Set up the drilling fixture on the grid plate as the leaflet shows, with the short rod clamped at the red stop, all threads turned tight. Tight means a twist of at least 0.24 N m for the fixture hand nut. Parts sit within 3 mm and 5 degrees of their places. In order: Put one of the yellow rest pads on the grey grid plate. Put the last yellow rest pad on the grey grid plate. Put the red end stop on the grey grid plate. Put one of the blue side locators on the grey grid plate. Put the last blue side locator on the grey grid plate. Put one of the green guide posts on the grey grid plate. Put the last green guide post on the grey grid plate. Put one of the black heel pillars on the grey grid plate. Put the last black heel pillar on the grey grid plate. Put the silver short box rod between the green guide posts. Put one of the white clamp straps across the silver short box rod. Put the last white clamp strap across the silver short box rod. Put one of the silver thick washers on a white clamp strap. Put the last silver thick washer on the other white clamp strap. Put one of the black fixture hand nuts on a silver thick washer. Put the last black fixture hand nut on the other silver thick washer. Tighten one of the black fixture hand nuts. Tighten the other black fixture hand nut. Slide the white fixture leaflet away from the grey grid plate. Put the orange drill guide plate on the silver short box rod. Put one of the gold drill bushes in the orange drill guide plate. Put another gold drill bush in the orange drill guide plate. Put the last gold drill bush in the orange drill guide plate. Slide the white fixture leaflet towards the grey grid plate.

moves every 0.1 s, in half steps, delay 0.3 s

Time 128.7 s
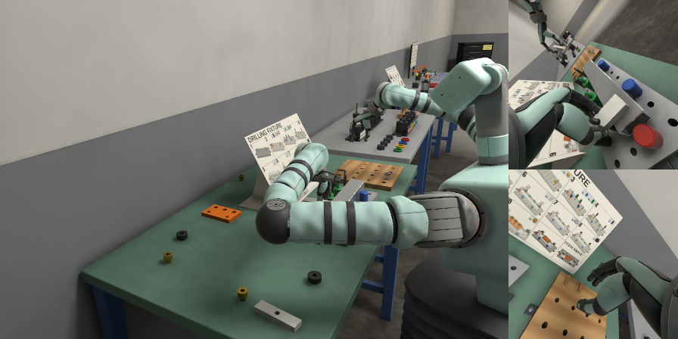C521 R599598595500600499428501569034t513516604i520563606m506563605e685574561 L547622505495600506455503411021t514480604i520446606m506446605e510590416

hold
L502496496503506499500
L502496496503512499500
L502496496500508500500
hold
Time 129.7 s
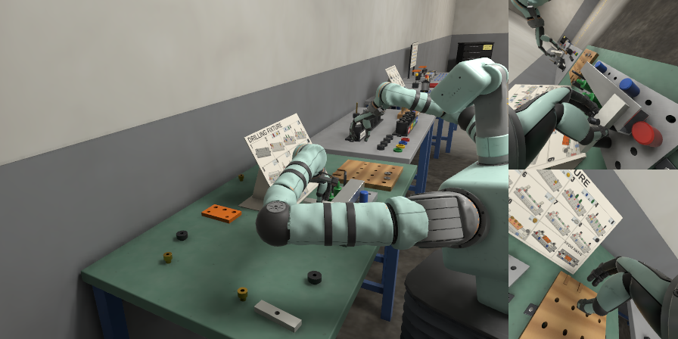C521 R599598595500600499428500569034t513516604i520563606m506563605e685574561 L547622505496600506450503413021t514480604i520446606m506446605e510591416

L501494498t500501499i500498499m500498499
L501490498t500502499i500498499m500498499
L497470496500498500500t500506499i500492499m500492499
L489448492500494500500t500507500i500491500m500491500
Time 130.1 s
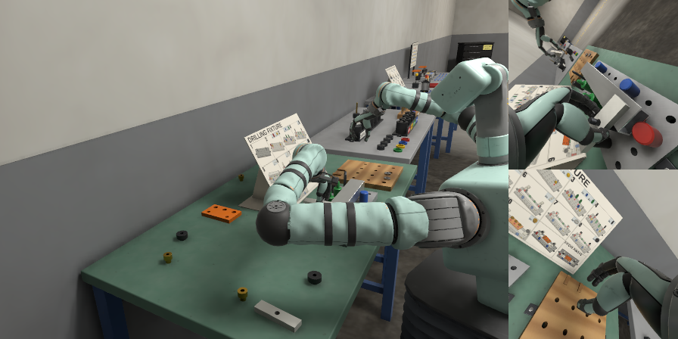C521 R599598595500600499428500569034t513516604i520563606m506563605e685574561 L547622505496600506450503413026t514482605i520444606m506444606e510591416

L465442480498488499500t499504500
L440446469498482499500t499501500i500497500
L422458459498476499500
L413466455499472497500t500499501
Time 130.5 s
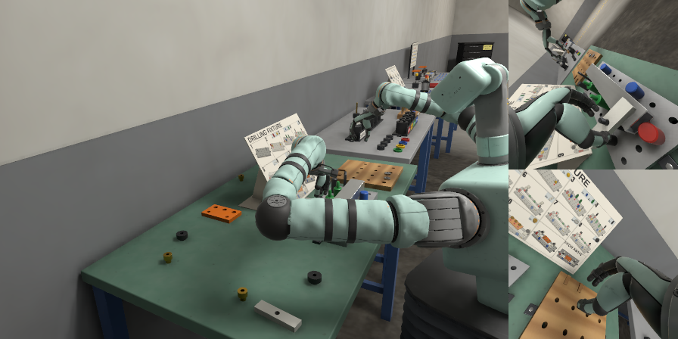C521 R599598595500600499428500569034t513516604i520563606m506563605e685574561 L545614504496600506453503412039t514488604i520436605m506436605e510588415

L410472456498474499500
L410474456496476498500
L412476457496476498500t500499500
L412478457498476499500
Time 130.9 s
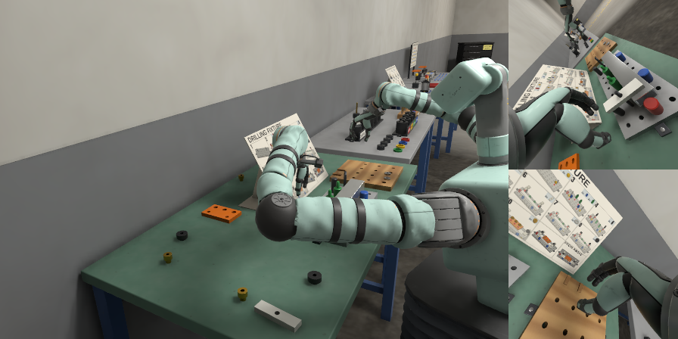C521 R599598595500600499428500569034t513516604i520563606m506563605e685574561 L527606495497600504471503404041t513488604i520434605m506434605e510581403

L410478456498476499500
L411478454498476499500
L411478454498474499500
L412480457498472499500
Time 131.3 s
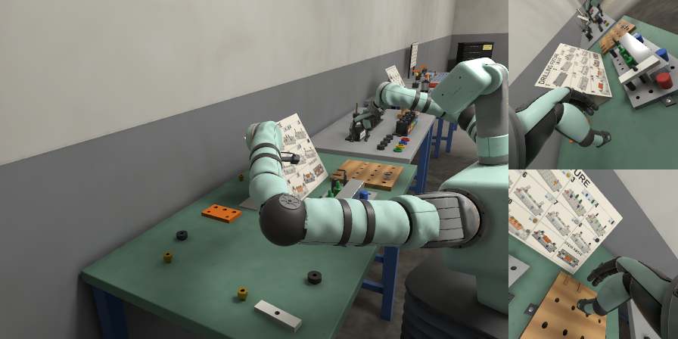C521 R599598595500600499428500569034t513516604i520563606m506563605e685574561 L509602487498600502486502401040t513487605i520434605m506434605e512577393

L419484460498472499500
L431490464498474499500
L447500472498484499500
L465508482499492502500
